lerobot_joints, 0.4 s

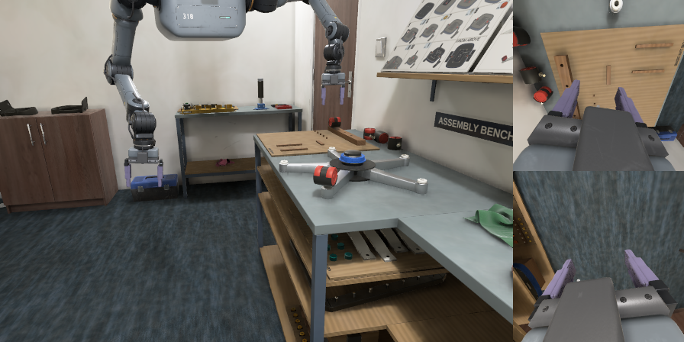R joints -42 12 -4 111 2 -67 21, 171 -295 -12, 4 -11 -99, -21 -97 10, 94. L joints 64 124 -111 126 -44 -11 56, 102 536 205, 3 -1 -100, -49 -87 -1, 67. Torso joints 543. Base. Camera 1324 -354 363, -88 37 -30, 40 92 -3
{"right_j1.pos": -41.8, "right_j2.pos": 12.0, "right_j3.pos": -4.1, "right_j4.pos": 111.0, "right_j5.pos": 1.6, "right_j6.pos": -67.4, "right_j7.pos": 21.5, "right_grip.pos": 100, "left_j1.pos": 63.9, "left_j2.pos": 123.8, "left_j3.pos": -111.0, "left_j4.pos": 126.4, "left_j5.pos": -44.5, "left_j6.pos": -10.5, "left_j7.pos": 55.7, "left_grip.pos": 72, "t1.pos": 543.1, "forward.pos": 0.0, "left.pos": 0.0, "turn_left.pos": 0.0}

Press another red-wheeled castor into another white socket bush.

{"right_j1.pos": -41.7, "right_j2.pos": 12.1, "right_j3.pos": -4.2, "right_j4.pos": 110.9, "right_j5.pos": 1.7, "right_j6.pos": -67.3, "right_j7.pos": 21.5, "right_grip.pos": 100, "left_j1.pos": 63.5, "left_j2.pos": 132.2, "left_j3.pos": -119.7, "left_j4.pos": 113.1, "left_j5.pos": -35.9, "left_j6.pos": 1.0, "left_j7.pos": 41.1, "left_grip.pos": 72, "t1.pos": 543.6, "forward.pos": 0.1, "left.pos": 0.0, "turn_left.pos": 0.0}
